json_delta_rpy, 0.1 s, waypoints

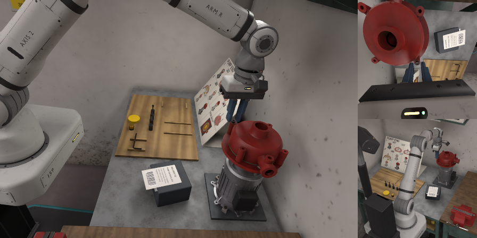R 670 103 292, 0 0 -100, -97 -23 0, 18. Base. Camera 507 -429 637, 1 82 -58, 99 7 11

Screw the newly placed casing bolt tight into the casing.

{"arm": {"position": {"x": -0.7, "y": -0.5, "z": 0.1}, "rotation": {"roll": 0.0, "pitch": 0.0, "yaw": -0.4}, "grip": 0.12}, "base": {"forward": -0.8, "left": 0.0, "turn_left": 0.0}}
